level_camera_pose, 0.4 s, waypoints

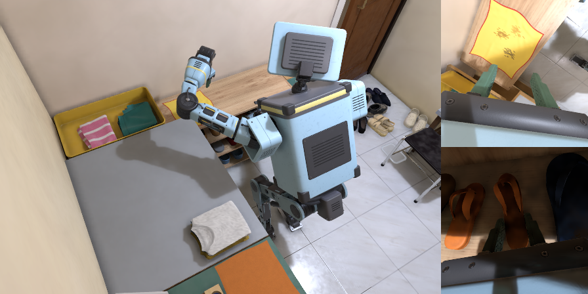R 236 1714 1556, -51 61 60, 75 -2 66, 35. L -47 1267 1386, -8 98 16, 74 17 -65, 59. Base. Camera 1754, 3 80 60, 100 -4 0
R559929639449561560575498566035 L488817596492598516574517435059 B500500500

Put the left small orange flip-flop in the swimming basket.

R582916612458576550575498566026
